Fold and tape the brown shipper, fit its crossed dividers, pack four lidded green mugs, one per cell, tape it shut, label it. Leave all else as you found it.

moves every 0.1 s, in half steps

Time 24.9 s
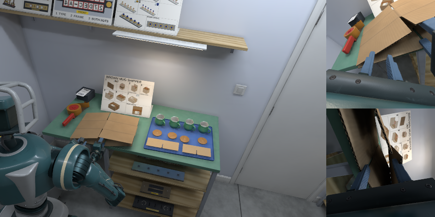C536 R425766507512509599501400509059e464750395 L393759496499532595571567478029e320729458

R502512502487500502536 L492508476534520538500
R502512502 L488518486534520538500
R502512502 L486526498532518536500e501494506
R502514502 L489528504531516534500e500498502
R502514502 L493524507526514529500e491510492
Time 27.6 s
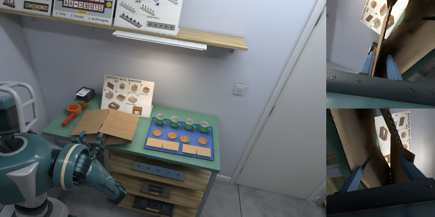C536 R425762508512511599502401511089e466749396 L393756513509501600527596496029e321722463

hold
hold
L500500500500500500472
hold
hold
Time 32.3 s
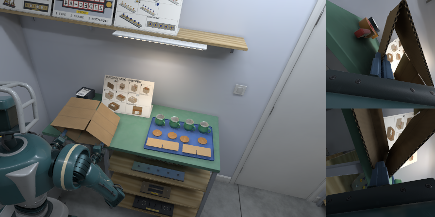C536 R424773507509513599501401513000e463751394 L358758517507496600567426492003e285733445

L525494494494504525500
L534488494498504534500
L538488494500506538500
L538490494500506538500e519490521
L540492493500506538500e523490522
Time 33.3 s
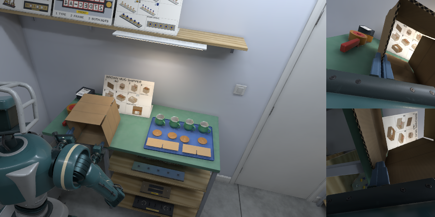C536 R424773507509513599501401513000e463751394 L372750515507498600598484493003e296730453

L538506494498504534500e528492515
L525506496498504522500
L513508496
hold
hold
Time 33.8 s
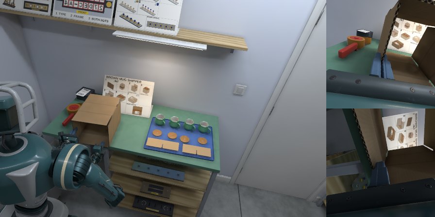C536 R424773507509513599501401513000e463751394 L377749515507498600600501493003e300729456

R498496489
R496488475
R498486455
R500488439500500500530e525490460 L502506498
R521488439 L502498498
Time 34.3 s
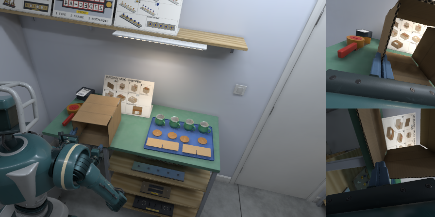C536 R423771496509514599501401514004e467750388 L377749515508498600600501492003e300729456

R547482449498500502500 L502488498
R573472464490498512500 L500470500496502499500
R588460474480498525500 L500450502496500499500
R581442487472498536500e604406497 L497430504484502501500e480464523
R565430497467496541500e604386518 L497416504471506503500e473446530
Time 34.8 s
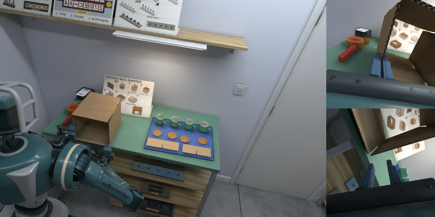C536 R443760489503531595520407530030e488734380 L377738515510510599599500489003e297725458

R552426503465494541500e593372528 L495414503467512504500
R544426503465494539500e577366523 L497420504467514504500
R536428500467496537500 L497428504469514505500
R529430495470498535500 L495438503470514507500
R522432492470496533500 L495446503472514507500
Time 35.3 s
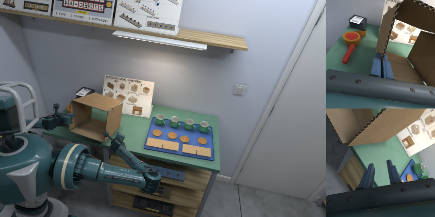C536 R453740488484555582546431556030e506702385 L376719515521541589597501476003e290709465

R509428481470496533500 L495448503472516507500
R497424471470496535500 L495448505472516507500
R484422463469496539500 L493450505470518509500
R475416455467496541500 L493452505467522513500
R466412448462496542500 L493454507467526515500
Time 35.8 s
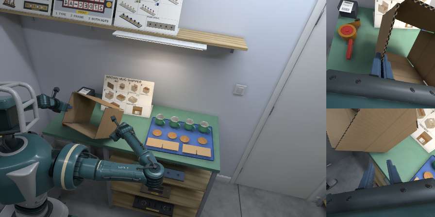C536 R450719479461567563562468572030e509683380 L374705517530567568591501459003e288695468

R463408443462494544500 L491458507467526517500
R464416449464494543500 L491466507466528519500
R475444465477496529500 L493474507466530523500
R489476484487498514500 L493482507467532525500
R497494495 L493488507469534525500
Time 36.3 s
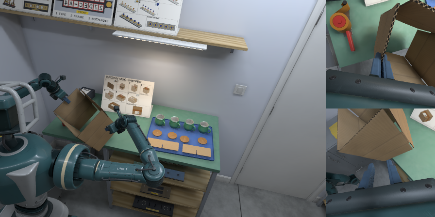C536 R444703470443567547564500577030e509679377 L372698518528590533575501434003e294683472

L490496509473534528500
L488506508475536530500
L488514508476538532500e559462510
L488522508478538535500e560456506
L491522507483534530500e554460503
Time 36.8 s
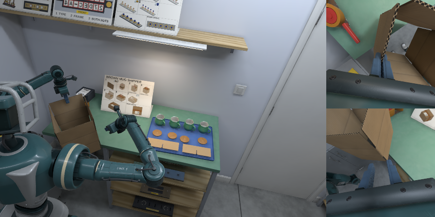C536 R444703470442567547563500577030e509679378 L369701520505600504548501413003e309673474

L495514503491520517500e532478501
L498504502
L498498500500500500500
L498500500
L500500500496500499500
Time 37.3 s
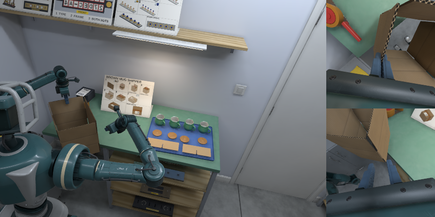C536 R444703470442567547563500577030e509679378 L369702520500600501543501410003e313670474

hold
hold
hold
B502500500
B509500497
B522501493
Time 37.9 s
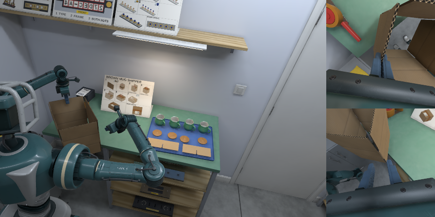C536 R445703471443567547564500577030e509679379 L369702521500600500543500410003e314670476

B536501489
B548501485
B557501483
B562502481
B563502481
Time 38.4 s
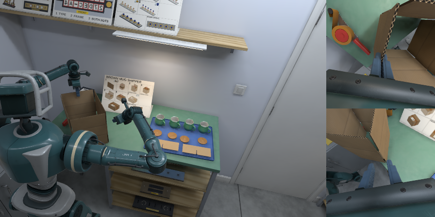C536 R452703492445567550568500574030e512679397 L380702547500600500538500408003e322670504

B560502481
B555501483
L501498496500500500500 B546501485
B535501489
B522501493
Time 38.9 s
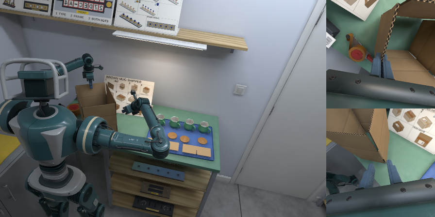C536 R462704515448567553572500569030e515679415 L393703573500600499532499405003e333670534

L499496496
hold
hold
hold
hold
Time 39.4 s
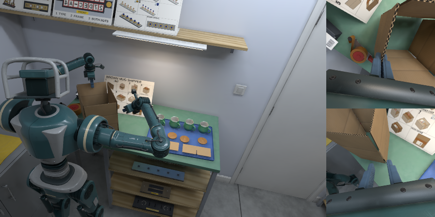C536 R463703516449567554572500569030e516679417 L394702574500600500532500405003e333670536

hold
hold
L500502498
L498520500
L498536500
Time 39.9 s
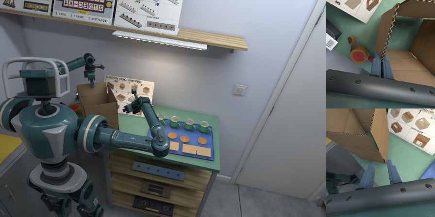C536 R463703516449567554572500569030e516679417 L394704575500600500532500405003e333671536

L498536500
L500528498502500500540
L502518500502500498540
L502514502500500498540
L500500500500500498540
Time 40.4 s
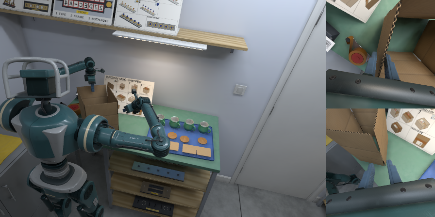C536 R463704516449567554572500569030e516679417 L394710575499600500532500405023e332675537

L500498498500500498533
hold
hold
hold
hold
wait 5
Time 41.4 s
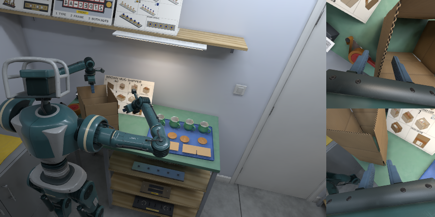C536 R463703516449567554572500569030e516679417 L394710575500600500532500405056e332675537

R469504501500498500470 L485478481500494500500e480484501
R439508500 L472460465500488500500e456466497
R423508499500496500500 L473462469500488500500e460466495
R423508499500496500500 L485480483e480478497
R425508501500496500500 L497492493e490488496
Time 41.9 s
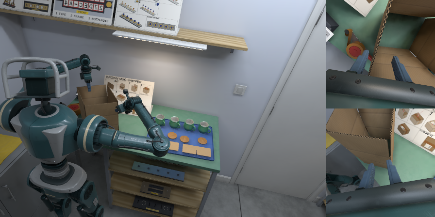C536 R448705516447567552571500571025e516689426 L389703569500600501539500408056e325669536

R427510502500496500500
R425508501500496500500
R425506501500496500500
R425508501500496500500
R430508504500496500500 L501500496e498492500
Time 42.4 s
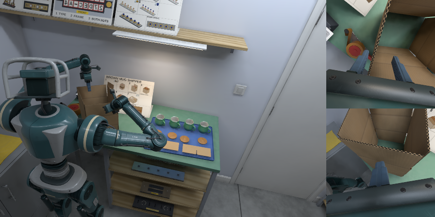C536 R429708516446567550568500573000e513702447 L389703569500600500538500408056e324668536

R450504518 L507500481e498494500
R470502531 L512498466e496494499
R481506539 L517502458
R485510542 L517506458
R485516542 L518512456
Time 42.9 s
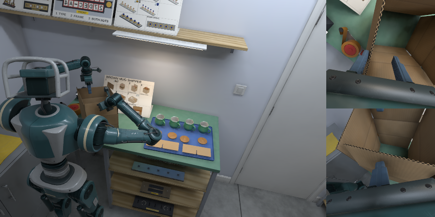C536 R420709524445567550567500574000e506707461 L392703561500600501539501408057e324667536

R483522540 L517516458
R486524534 L519522459
R487528528 L519526461
R490532525 L516530464
R492534521 L514534468
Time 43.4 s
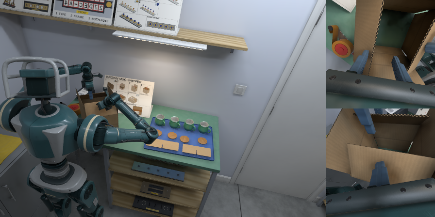C536 R416714532445567550567500574000e502711466 L396709551500600502539502408057e324670536

R493538515 L513540470496500499500
R496542511 L511546473
R499542508498500500500 L510550479
R501540504 L507552485
R506534503 L502554490e498520502
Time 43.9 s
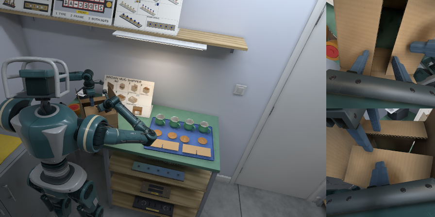C536 R415721535444566551567499574000e501714466 L399719545500600501539501408056e325676537

L501554496
R504512501 L500534500
L498518500
hold
hold
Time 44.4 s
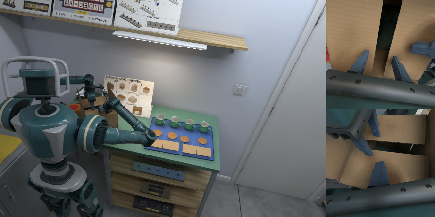C536 R415724535445567550567500574000e501715465 L399726545500600500539500408056e325678537

R510456490498492500540
R520412477496486501540
R525392474494484501540
R526396478494482501540
R530398491494482501540
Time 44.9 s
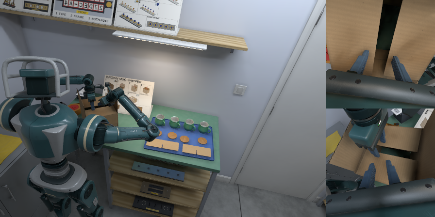C536 R420704530439568541559503581031e504704468 L399726545500600500539500408056e325678537

R535408506493482503540
R538448541493482503540
R542490574494482501540
R543516595494482501540
R542524598494484501500
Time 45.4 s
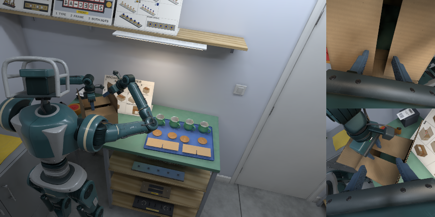C536 R430692543433569527544509589076e500699477 L399726545500600500539500408056e325678537

R542528598494484501500
R542526598496484501500
R537524590496486501500
R533524581496488501500
R529532570496490499500
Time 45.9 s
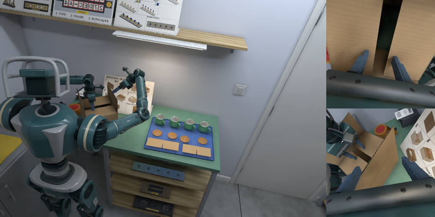C536 R440698567428568512530515594098e486693492 L399726545500600500539500408056e325678537

R519552556498492500500
R504564535498494498500
R486560510
R473542491
R467522482
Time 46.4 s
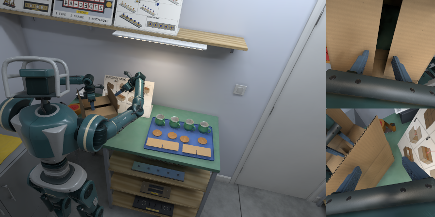C536 R440711573428569508525516595098e479694497 L399726545500600500539500408056e325678537

R461510479
R459512481
R463518481
R466524484500500500500e510522488
R470532487 L502504502500500498464
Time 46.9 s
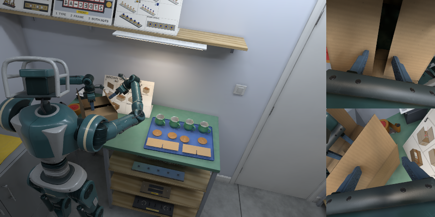C536 R430714568427568508526516595098e481700494 L399726544500600500539500408056e325678537

R473538489 L504500503
R479546492 L504478503503498496500
R485552495 L501436504506498489500
R492550499 L499402504507496483500e472458495
R498544500 L499388504507496481500e477446492
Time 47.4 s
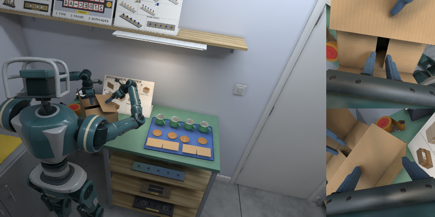C536 R425722566427568507525517595098e481706492 L399714545507600504540501409020e322674536

R502534502 L487396506507496481500
L461416512507498481500
L432442519507496481500
L409474525509496481500
L398494527509496481500
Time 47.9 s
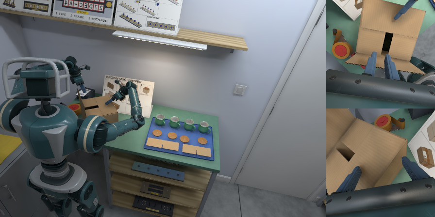C536 R425725566427568507526517595098e481708491 L386695548524596512543501410020e303669532

L394500527507496483500
L415500520506498487500
L456500511503500492500
L491500505500500498500
L504502503
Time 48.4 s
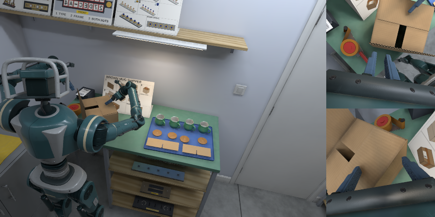C536 R425725566427568508526517595098e481708491 L369694551534592517545500411020e284674523

hold
hold
hold
L501502504
hold
hold
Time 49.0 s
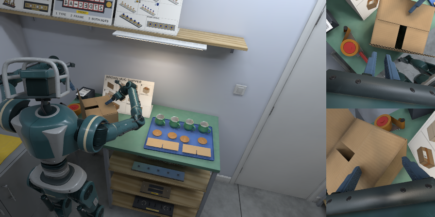C536 R425725566427568507526517595098e481708491 L369695552534593517545500411020e285674523

hold
R502516502 L506538503e492510497
L515570507e496520499
L528564515
L541538521
